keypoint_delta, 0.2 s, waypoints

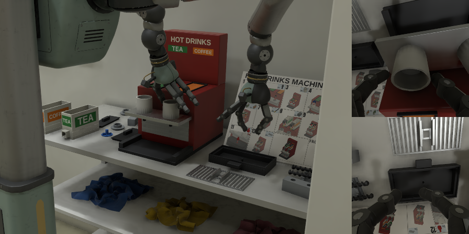R 242 428 1251, -4 100 1, -84 -4 54, 25, tips 0 -22 145, 23 103 129, 0 21 146, -23 103 129. L -10 383 1377, 24 94 23, -69 -1 72, 62, tips 0 41 145, 23 -99 133, 0 -40 147, -23 -97 133. Base. Camera 576, 0 30 95, 100 -2 0

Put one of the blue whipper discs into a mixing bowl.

R500500500496500502504500497t500500500i500500500m500500500r500500500 L500497500503500497497500503t500500500i500496497m500500500r500495496 B500500500
